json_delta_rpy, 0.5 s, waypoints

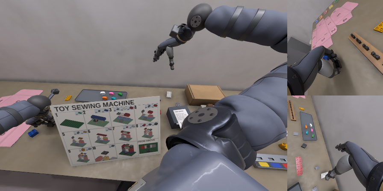R 393 -447 305, 0 0 -100, 100 0 0, 96, tips 15 -12 123, 21 106 124, 4 106 125, -13 107 122, -28 104 102. L 683 165 39, 0 0 -100, -70 -71 0, 26, tips 15 -25 124, 24 -66 125, 6 -66 125, -10 -41 57, -21 -40 52. Base. Head -42 46. Camera 111 -54 549, 52 -47 -72, -67 -74 0

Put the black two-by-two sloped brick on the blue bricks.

{"right": {"position": {"x": -0.4, "y": 0.0, "z": 0.1}}, "left": {"position": {"x": 0.1, "y": 0.4, "z": 79.5}, "grip": 0.12, "thumb": {"thumb_x": 1.9, "thumb_y": -19.8, "thumb_z": -5.3}, "index": {"index_x": -1.4, "index_y": 10.4, "index_z": -2.3}, "middle": {"middle_x": 0.0, "middle_y": 9.6, "middle_z": -3.1}, "ring": {"ring_x": -0.9, "ring_y": -1.7, "ring_z": -1.7}, "little": {"little_x": -0.3, "little_y": -1.9, "little_z": -1.8}}, "base": {"forward": -0.1, "left": 0.0, "turn_left": 0.0}}
